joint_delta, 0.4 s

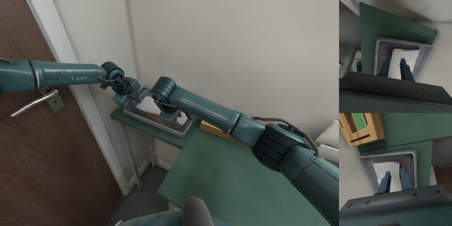R joints 68 -4 -73 68 -144 96 172, 556 43 49, 41 -17 -90, -86 27 -44, 26. L joints 96 39 -115 77 -88 46 108, 627 232 47, 39 -15 -91, 84 -34 42, 26. Torso joints 344. Base. Head 8 42. Camera 112 12 479, 74 10 -67, 14 -99 0

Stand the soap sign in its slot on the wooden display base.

R521500515513514527496503 L526509511513512531496503 B500500500 E499500
